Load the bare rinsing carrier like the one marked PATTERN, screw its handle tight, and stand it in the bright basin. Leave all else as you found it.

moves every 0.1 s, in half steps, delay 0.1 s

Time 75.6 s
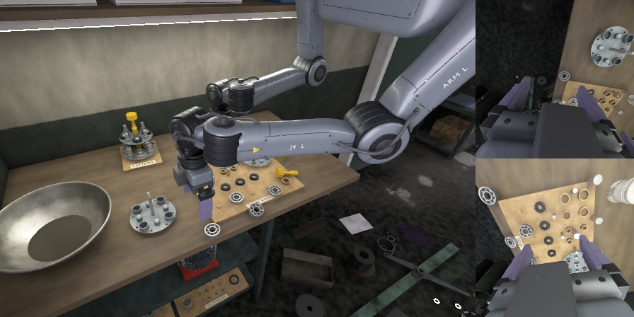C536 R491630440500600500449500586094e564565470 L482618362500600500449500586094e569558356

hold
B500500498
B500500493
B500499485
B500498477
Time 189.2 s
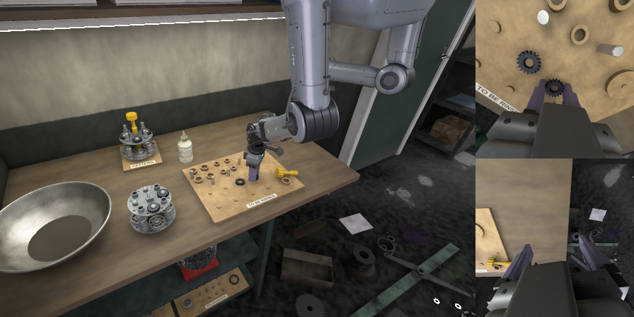C536 R590630526500600500576500565094e632565458 L525669450500600500533500594036e546563378

L500496500500500500490
L500478500500498500490
L493456496500496500500
L473440485500490500500
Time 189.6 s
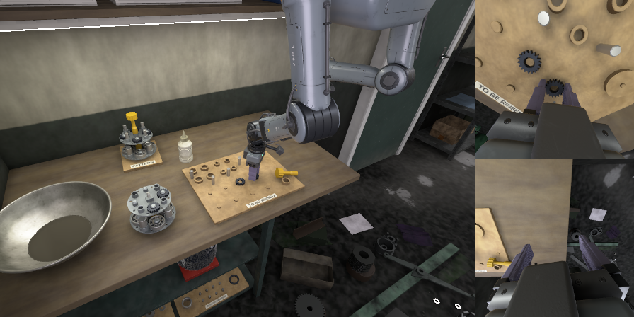C536 R590630526500600500576500565094e632565458 L525667450500600500533500594036e546563377

L450432477500482500500
L431438468499476499500
L418448461497476500500
L411458460499476501500
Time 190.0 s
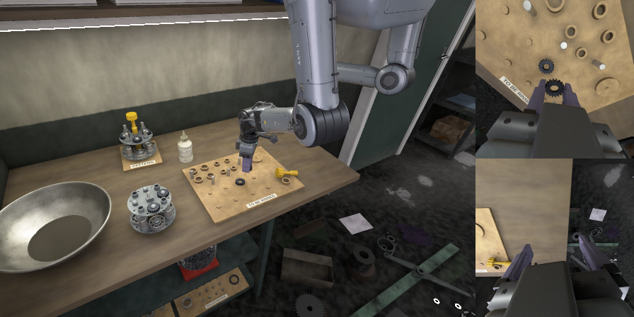C536 R590631526500600500576500565094e632565458 L515653445501600500521500598036e548561370

L407466459500476500500
L405472457500476500500
L405474457499476501500
L404476456499476501500
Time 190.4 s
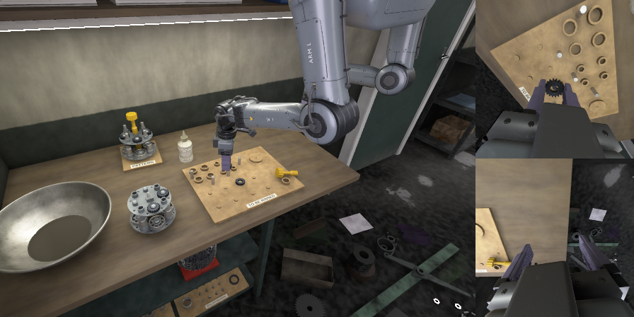C536 R590630526500600500576500565094e632565458 L494645435501600500502500600036e554560374

L404478456500476500500
L405482455500476500500
L405484455499476501500
L402486455499476501500
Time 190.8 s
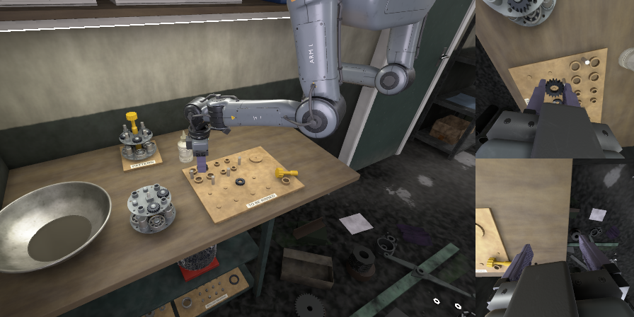C536 R590630526500600500576500565094e632565458 L473640425501600500484500599036e552563386

L402488455499476501500
L402490455500476500500
L402490455500476500500
L405492457499476501500
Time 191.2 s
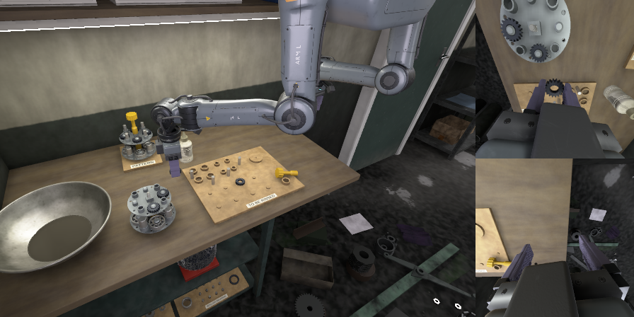C536 R590630526500600500576500565094e632565458 L452638415501600500466500594036e538567395

L412496459499478501500
L433504469500484500500
L456514480500490500500
L481530491499494501500
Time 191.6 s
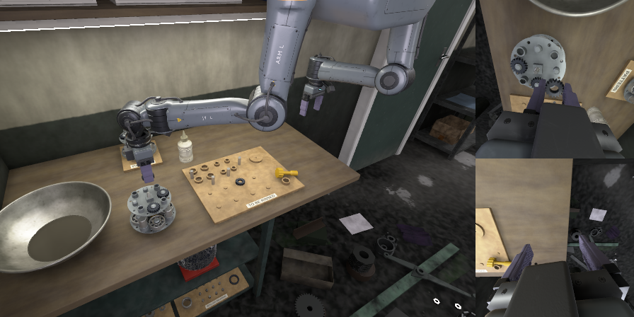C536 R590630526500600500576500565094e632565458 L433637406501600501451500587036e522567398

L496538496
L501526501
hold
hold
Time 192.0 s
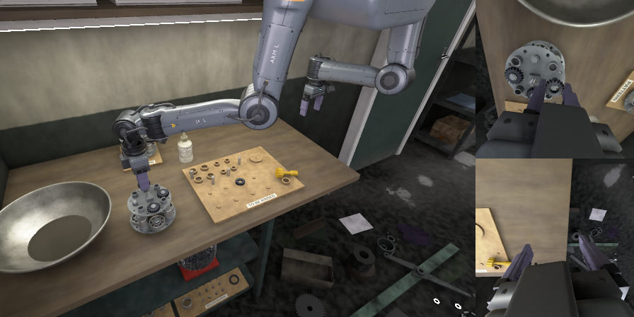C536 R590630526500600500576500565094e632565458 L431644405500600500449500586036e518567399

hold
L500506500
L500516500
L499522499
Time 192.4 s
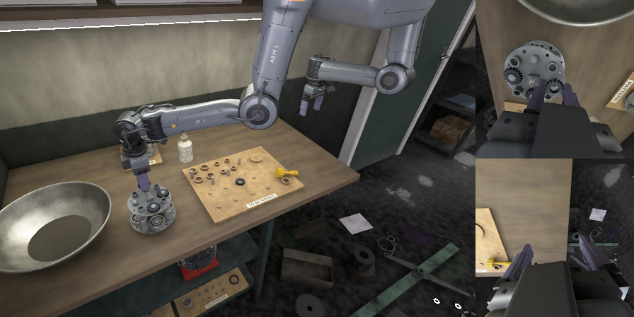C536 R590631526500600500576500565094e632565458 L431645405500600500449500586036e518567399

L500524500
L500520500
L500516500
hold
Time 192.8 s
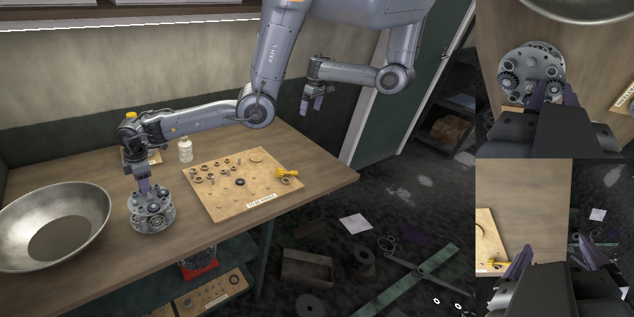C536 R590630526500600500576500565094e632565458 L431650405500600500449500586036e517567400

hold
hold
L500500500501500499510
L500500500501500499506
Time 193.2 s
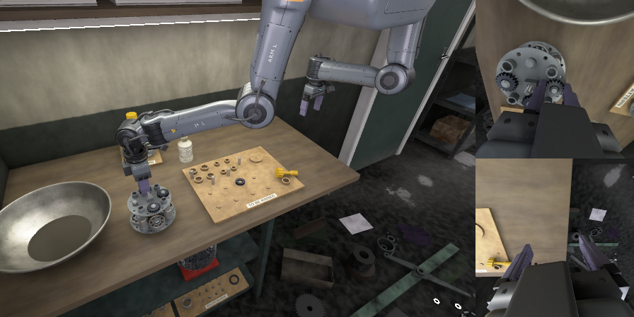C536 R590630526500600500576500565094e632565458 L431650405500600500449500586036e516567400

hold
hold
hold
hold
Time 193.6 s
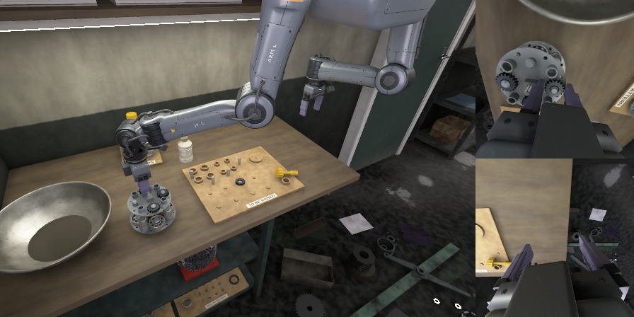C536 R590630526500600500576500565094e632565458 L431650405501600501449500586042e516566400

L500498500
L500482500
L503464500
L504460501500502500500
L514466505500504500500
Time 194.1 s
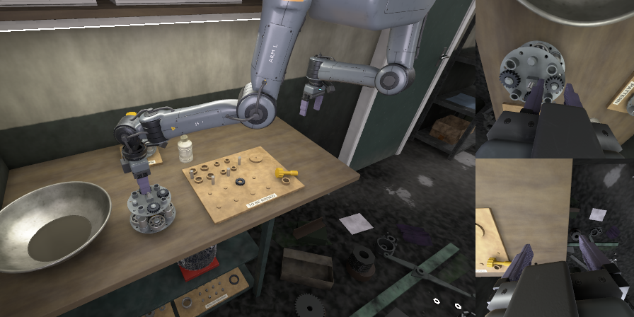C536 R590630526500600500576500565094e632565458 L431646405501600501449500586042e517567400

L537476516500508500500
L562488528500514500511
L580500534500520500500
L587504538500522500500
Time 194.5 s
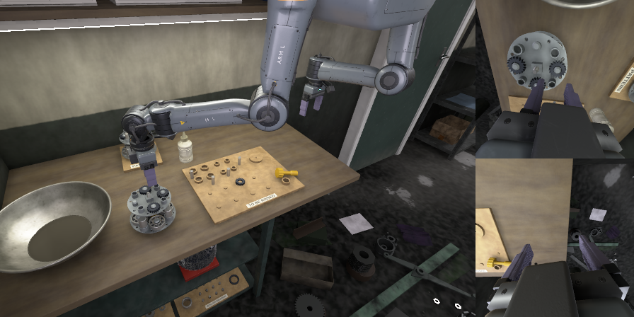C536 R590631526500600500576500565094e632565459 L439640409500600500455500589042e526567398

L590508541500522500500
L590510541500520500500
L592514540500520500500
L592516540500522500500
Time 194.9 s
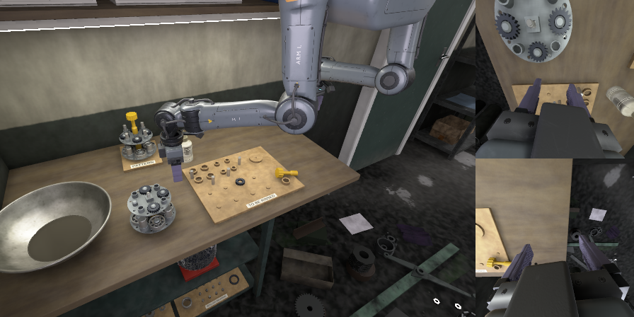C536 R590631526500600500576500565094e632565459 L458642418500600500470500595053e543566393

L590518541501522499500
L589520540501522499500
L589522540500522500500e524486451
L587524538500520500500e511488450
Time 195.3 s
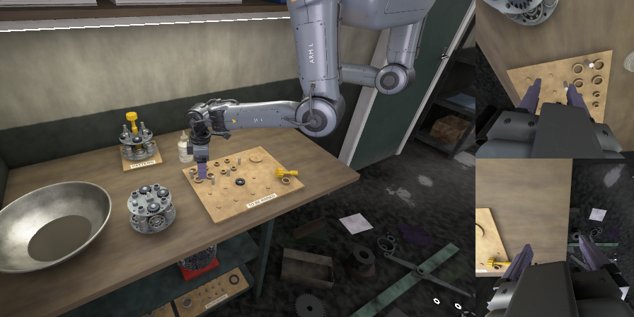C536 R590631526500600500576500565094e632565459 L479646427500600500487500599053e554562385

L586528537500520500500
L585532539501522499500
L582540536501522499500
L574546532500520500500
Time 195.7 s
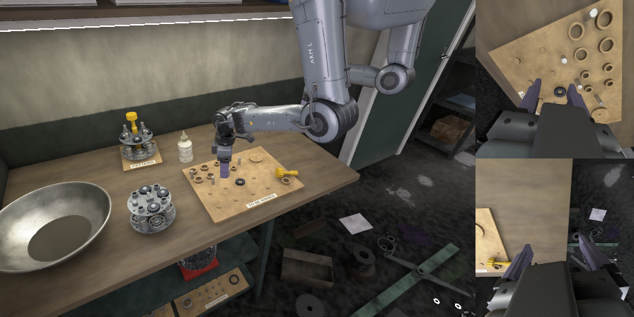C536 R590631526500600500576500565094e632565459 L498652436500600500503500600053e554560375

L554544524500516500500
L532536516501512499500
L513520507
L503506503
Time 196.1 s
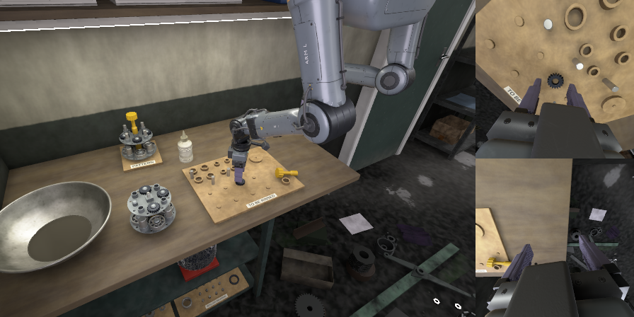C536 R590630526500600500576500565094e632565459 L510661441500600500516500599053e553561376

L500500500500500500500
hold
L500502500
L499516499
L497528500
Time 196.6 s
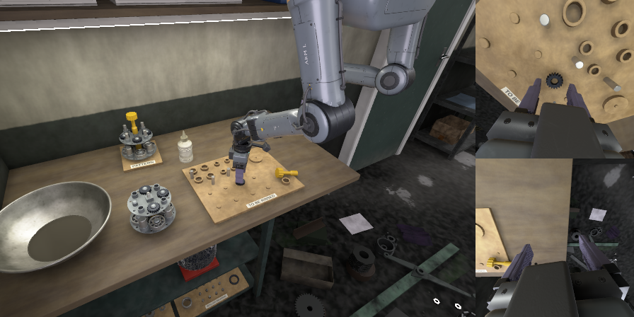C536 R590631526500600500576500565094e632565459 L511662441500600500516500599053e553561376

L500530500
L500524500
L500514500
hold
